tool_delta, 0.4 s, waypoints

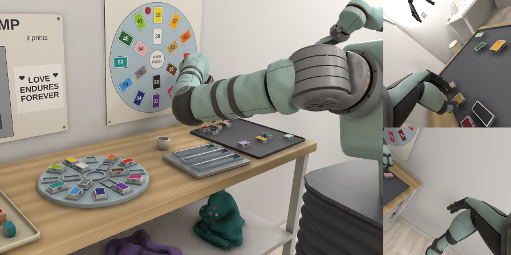R 436 190 1300, 0 100 0, -55 0 84, 81, tips 13 -10 103, 18 89 104, 3 90 105. L 104 357 1206, 3 100 3, -74 5 -67, 25, tips 13 -21 105, 18 -58 106, 4 -59 105. Base. Camera 1199, 2 31 95, 100 -5 0

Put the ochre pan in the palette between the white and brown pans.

R500500500500500500500 L501501501500500500501t500500500i500500500m500501500 B500500499
